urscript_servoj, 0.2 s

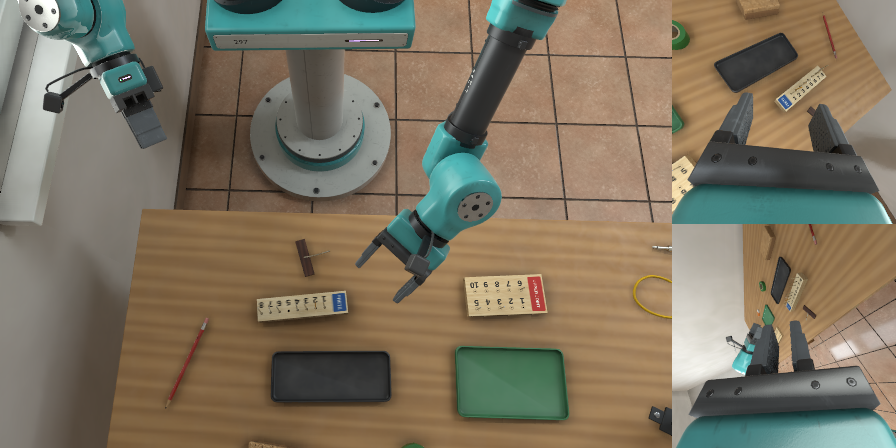R joints 1 10 120 79 8 -33, 547 -230 281, 75 34 -57, -41 -44 -80, 18. L joints 0 39 106 -92 -20 -128, 747 127 184, 52 -59 -62, -68 -72 11, 70. Camera 901 49 972, -29 0 -96, 1 100 0
servoj([0.0109, 0.1670, 2.0917, 1.3731, 0.1363, -0.5697]) # right
rq_move(207) # right
servoj([-0.0040, 0.6828, 1.8546, -1.6094, -0.3472, -2.2330]) # left
rq_move(65) # left

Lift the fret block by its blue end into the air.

servoj([0.0234, 0.2183, 2.0318, 1.2741, 0.2186, -0.7486]) # right
servoj([0.0337, 0.7835, 1.7565, -1.8644, -0.5007, -2.1915]) # left
